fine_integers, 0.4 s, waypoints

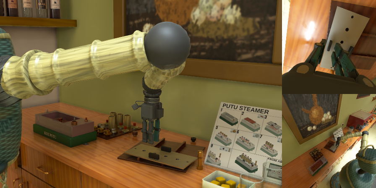R 594 -355 119, 0 2 -100, 99 15 0, 28. Base. Camera -324 -1175 536, 71 68 -19, 69 -72 1
59399,-35540,11878,-20347,-23714,-192,2793,0,0,0

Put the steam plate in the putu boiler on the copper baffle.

59683,-36835,9139,-20342,-23837,-29,2795,-3,0,1
